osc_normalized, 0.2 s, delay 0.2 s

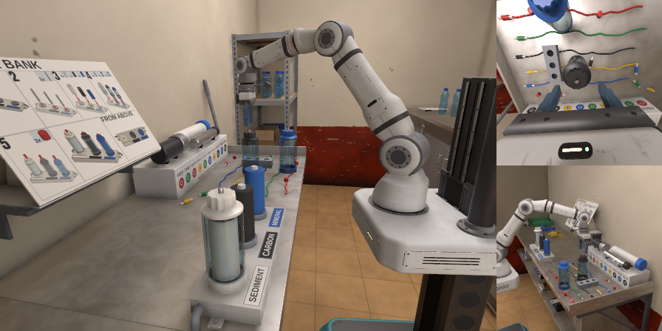R 542 -358 228, -1 2 -100, 12 99 2, 73. Base. Camera 431 832 413, 9 -95 -30, -100 -9 -3

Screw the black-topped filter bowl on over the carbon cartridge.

[-0.004, -0.011, -0.133, 0.000, 0.000, 0.000, -0.32, 0.000, 0.000, 0.000]
